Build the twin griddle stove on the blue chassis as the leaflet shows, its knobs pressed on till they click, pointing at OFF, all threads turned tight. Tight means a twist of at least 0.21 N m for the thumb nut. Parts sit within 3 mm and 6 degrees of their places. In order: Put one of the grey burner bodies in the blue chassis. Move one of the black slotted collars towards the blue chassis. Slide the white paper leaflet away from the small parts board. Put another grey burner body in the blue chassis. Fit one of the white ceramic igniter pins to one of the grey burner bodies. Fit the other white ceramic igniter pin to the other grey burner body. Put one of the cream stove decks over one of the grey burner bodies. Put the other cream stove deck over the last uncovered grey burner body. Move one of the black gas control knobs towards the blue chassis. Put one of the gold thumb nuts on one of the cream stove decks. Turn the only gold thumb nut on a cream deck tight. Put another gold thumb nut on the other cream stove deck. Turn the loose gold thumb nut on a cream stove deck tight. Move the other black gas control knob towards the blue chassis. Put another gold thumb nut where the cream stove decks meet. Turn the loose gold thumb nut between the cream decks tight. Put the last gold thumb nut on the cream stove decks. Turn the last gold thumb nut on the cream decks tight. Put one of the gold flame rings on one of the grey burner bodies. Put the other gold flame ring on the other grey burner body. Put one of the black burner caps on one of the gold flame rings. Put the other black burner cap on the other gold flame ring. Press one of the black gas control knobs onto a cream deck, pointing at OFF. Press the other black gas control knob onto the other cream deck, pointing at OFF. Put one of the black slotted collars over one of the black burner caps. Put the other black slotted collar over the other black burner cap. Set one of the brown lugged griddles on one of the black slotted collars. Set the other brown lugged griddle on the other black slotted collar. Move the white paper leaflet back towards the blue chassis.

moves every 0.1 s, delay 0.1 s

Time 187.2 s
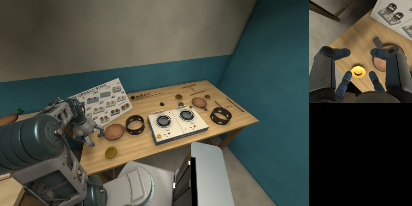C542 R403648333499600500590501544078t500451657i549500657m500548657r451500657e433551275 E423542

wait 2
R510500514501501501500
R521500529
R532500543502502502500
R537500551503503503500
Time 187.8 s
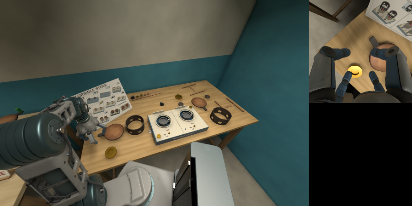C542 R409648341498600501590501543078t500451657i549500657m500548657r451500657e433551281 E423542

R540500554504503504500
R540500555504503505500
R540500555505504506500
R541500555506505507500
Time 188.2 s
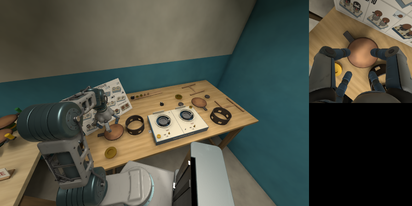C542 R425648363492599506592505539078t500451657i549500657m500548657r451500657e438553296 E423542

R541500555506506508500
R541500555506507508500
R541500555507507509500
R540500554508507510500e531516539
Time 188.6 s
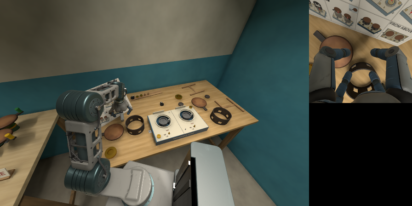C543 R441648387482597515594512532078t500451657i549500657m500548657r451500657e447557314 E423542

R540500555507507511500
R539501555507507511500
R537501558507507511500
R531501559507506511500
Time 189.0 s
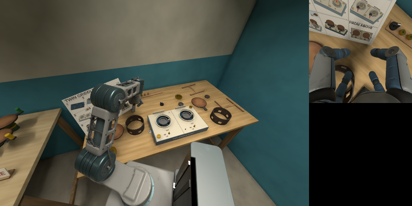C542 R456647408472592525594522525078t500451657i549500657m500548657r451500657e458563328 E423542

R520500562506506511500
R507501565505505510500
R490501565505504509500
R475501562505504508500
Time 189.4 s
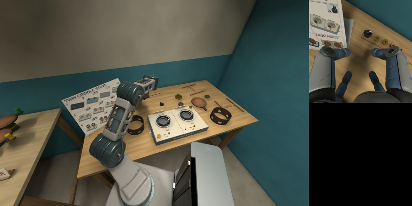C543 R465648437460585535592535519078t500451657i549500657m500548657r451500657e476575353 E423542

R460502555504504507500
R452505548504503506500e489529531
R450511538503502505500
R454516528503502504500
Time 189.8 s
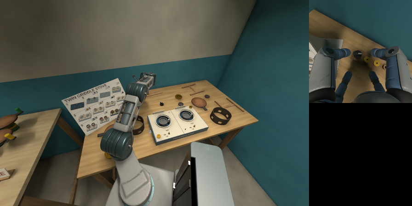C543 R449649459455579541589543516078t500451657i549500657m500548657r451500657e474587367 E423542

R467520517502502503500
R481521508
R492514502
R496505500
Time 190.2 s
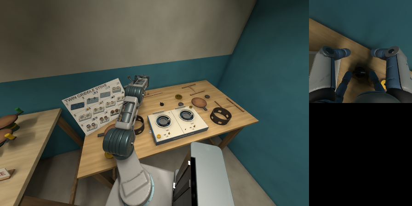C543 R439657465453577543588545515078t500451657i549500657m500548657r451500657e470593370 E423542

hold
hold
hold
R499508500
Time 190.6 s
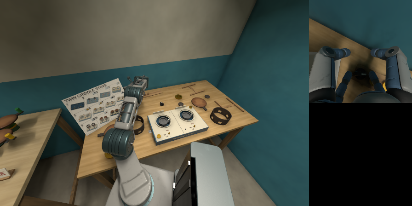C543 R438658465453577543588545515078t500451657i549500657m500548657r451500657e470593370 E423542

R499515500
R499515500
R500510500501500500500
hold
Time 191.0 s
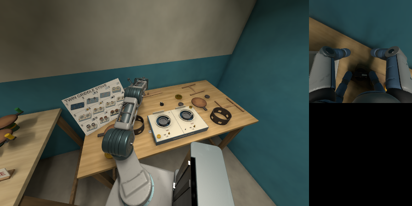C543 R438662465453577543588546515078t500451657i549500657m500548657r451500657e470595370 E423542

hold
hold
R502502498t500512500i488500500m500488500r512500500
R503504496499500500500
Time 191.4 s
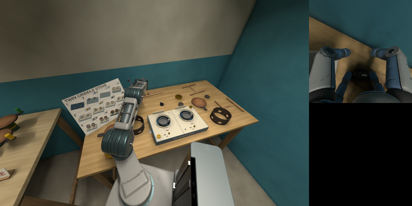C543 R438664465453576544588545516074t500454657i547500657m500546657r453500658e469595370 E423542

Rt500512500i488500500m500488500r512500500
Rt500501499i498500499m500498499r502500499
Rt500501499i496500498m500495498r506500498
Rt500503498i493500497m500490496r510500496
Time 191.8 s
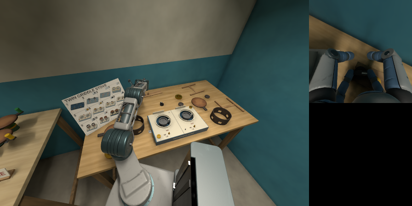C542 R438665464453577543588546515057t500463657i537500657m500539658r460500658e470595370 E423542

Rt500505498i491500497m500488496r512500496
Rt500504499i494500498m500489497
hold
Ri499500500
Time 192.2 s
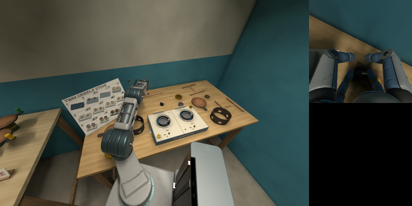C543 R438665464453577543588546515051t500468655i529500654m500538657r462500657e470595370 E423542

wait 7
R503487498499502500500
R509475495499505500500
R526472487498510499500
R542478479497516498500
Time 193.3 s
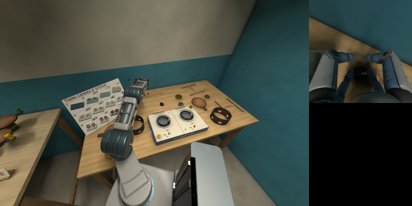C543 R441658463455577545588546511051t500468655i529500654m500538657r462500657e469588366 E423542

R549486475496522497500e494472466
R549494474496526497500
R546500475498529498500
R546503477500530498500
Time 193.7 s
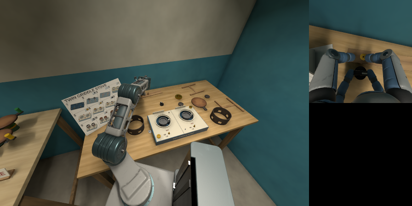C542 R459653454470580552589543484051t500468655i529500654m500538657r462500657e468579355 E423542

R548506476501530499500
R550508474503528499500
R551511475504523500500
R546514477503517500500
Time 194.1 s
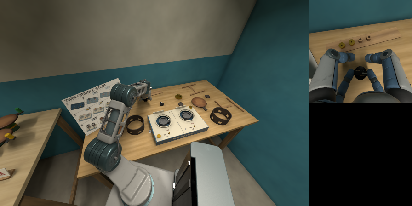C543 R480655445494579561575544450051t500468655i529500654m500538657r462500657e465573343 E423542

R533519484502511500500
R517520492501506500500
R506514497
R502505499
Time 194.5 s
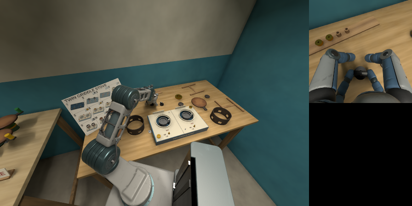C542 R494663438505577564565546439051t500468655i529500654m500538657r462500657e468574341 E423542

hold
hold
hold
hold
hold
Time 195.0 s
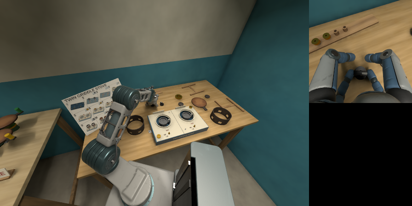C542 R495663438506577564565546439051t500468655i529500654m500538657r462500657e468574341 E423542

hold
R500500501
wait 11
R500500500498500499500
R500502500
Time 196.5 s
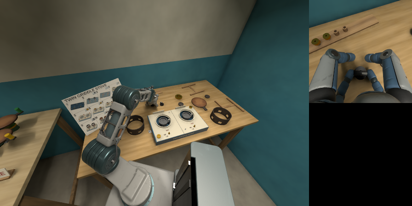C542 R495663438506577564565546439051t500468655i529500654m500538657r462500657e468574341 E423542

R500504500499500499500
R501506499
R500506499
R500506500
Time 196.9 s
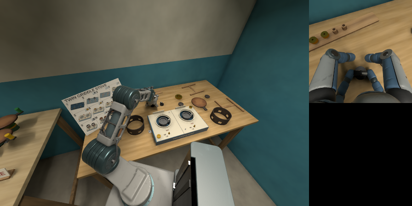C542 R495666438507578562565544438051t500468655i529500654m500538657r462500657e468575342 E423542

R500505500
R500504500
hold
hold
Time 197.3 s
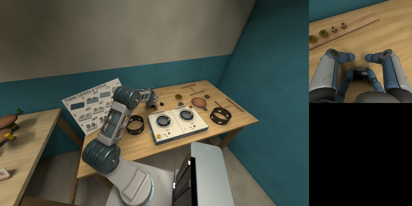C542 R495667438507578563565544438051t500468655i529500654m500538657r462500657e468575342 E423542

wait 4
Rt500499500i501500500m500491497r509500497
R500500500t500495501i506500502m500497499r503500499
Rt500489502i514500503m500505500r495500500
Rt500487502i516500503m500508501r492500501
Rm500508501r492500501
Ri507500501
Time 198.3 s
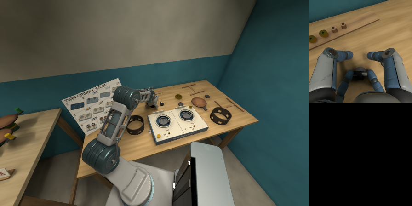C542 R495667438507578562565544438065t500458657i540500657m500542657r458500657e468575342 E423542

Rr498500500
Rt500492500i509500500m500508500r492500500
hold
R500497500
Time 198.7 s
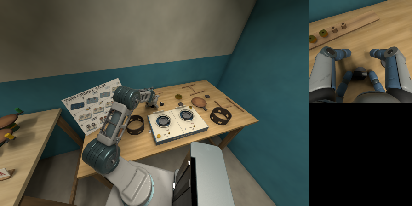C542 R495667438507578562565544438081t500450657i550500658m500550658r450500657e468575342 E423542

R500492499
R500487499
R500481500
R500483500
